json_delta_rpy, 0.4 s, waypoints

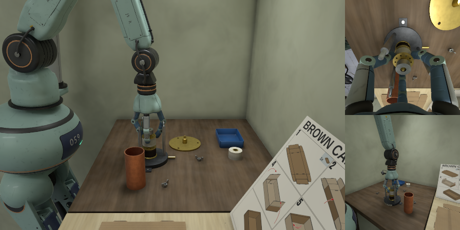R 358 6 890, 0 0 -100, 93 -38 0, 41, tips 0 -27 147, 26 15 147, -25 14 147. Camera 553 -808 1274, -13 93 -35, 99 14 0

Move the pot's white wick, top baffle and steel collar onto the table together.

{"arm": {"position": {"x": 0.1, "y": 0.1, "z": 30.3}, "grip": 0.18, "thumb": {"thumb_x": 0.0, "thumb_y": 7.3, "thumb_z": -2.3}, "index": {"index_x": -9.5, "index_y": -5.8, "index_z": -3.5}, "middle": {"middle_x": 8.4, "middle_y": -4.6, "middle_z": -3.0}}}
